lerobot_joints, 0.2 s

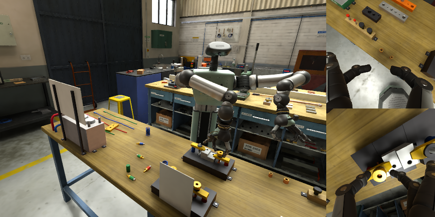R joints 106 0 -116 65 -73 26 -60, 614 -4 111, 0 0 -100, -81 -58 0, 44, tips 0 -32 145, 23 100 131, 0 30 146, -23 100 131. L joints 123 65 -119 120 -65 -16 -126, 587 334 189, 57 2 -82, 4 -100 0, 39, tips 0 30 129, 23 -101 131, 0 -28 131, -23 -103 129. Torso joints 717. Base. Camera 1435 -231 655, -93 -11 -35, -12 99 2
{"right_j1.pos": 106.5, "right_j2.pos": 0.0, "right_j3.pos": -116.4, "right_j4.pos": 65.0, "right_j5.pos": -72.5, "right_j6.pos": 25.7, "right_j7.pos": -60.5, "right_grip.pos": 35, "right_thumb_x.pos": 0.0, "right_thumb_y.pos": -32.0, "right_thumb_z.pos": 145.0, "right_index_x.pos": 23.0, "right_index_y.pos": 100.2, "right_index_z.pos": 131.2, "right_middle_x.pos": 0.0, "right_middle_y.pos": 29.5, "right_middle_z.pos": 146.1, "right_ring_x.pos": -23.0, "right_ring_y.pos": 100.4, "right_ring_z.pos": 131.2, "left_j1.pos": 123.0, "left_j2.pos": 64.7, "left_j3.pos": -118.7, "left_j4.pos": 120.1, "left_j5.pos": -64.7, "left_j6.pos": -16.2, "left_j7.pos": -125.9, "left_grip.pos": 31, "left_thumb_x.pos": 0.0, "left_thumb_y.pos": 29.5, "left_thumb_z.pos": 128.9, "left_index_x.pos": 23.0, "left_index_y.pos": -100.7, "left_index_z.pos": 130.9, "left_middle_x.pos": 0.0, "left_middle_y.pos": -27.6, "left_middle_z.pos": 130.9, "left_ring_x.pos": -23.0, "left_ring_y.pos": -102.6, "left_ring_z.pos": 128.9, "t1.pos": 717.3, "forward.pos": 0.0, "left.pos": 0.0, "turn_left.pos": 0.0}

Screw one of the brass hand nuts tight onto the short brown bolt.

{"right_j1.pos": 106.6, "right_j2.pos": 0.0, "right_j3.pos": -116.6, "right_j4.pos": 65.0, "right_j5.pos": -72.4, "right_j6.pos": 25.9, "right_j7.pos": -61.4, "right_grip.pos": 34, "right_thumb_x.pos": 0.0, "right_thumb_y.pos": -31.4, "right_thumb_z.pos": 144.6, "right_index_x.pos": 23.0, "right_index_y.pos": 102.4, "right_index_z.pos": 128.8, "right_middle_x.pos": 0.0, "right_middle_y.pos": 29.5, "right_middle_z.pos": 147.0, "right_ring_x.pos": -23.0, "right_ring_y.pos": 101.9, "right_ring_z.pos": 129.9, "left_j1.pos": 123.0, "left_j2.pos": 64.7, "left_j3.pos": -118.7, "left_j4.pos": 120.2, "left_j5.pos": -64.7, "left_j6.pos": -16.2, "left_j7.pos": -125.9, "left_grip.pos": 32, "left_thumb_x.pos": 0.0, "left_thumb_y.pos": 30.3, "left_thumb_z.pos": 129.1, "left_index_x.pos": 23.0, "left_index_y.pos": -103.4, "left_index_z.pos": 128.4, "left_middle_x.pos": 0.0, "left_middle_y.pos": -27.2, "left_middle_z.pos": 130.7, "left_ring_x.pos": -23.0, "left_ring_y.pos": -102.7, "left_ring_z.pos": 128.8, "t1.pos": 717.3, "forward.pos": 0.0, "left.pos": -0.1, "turn_left.pos": 0.0}
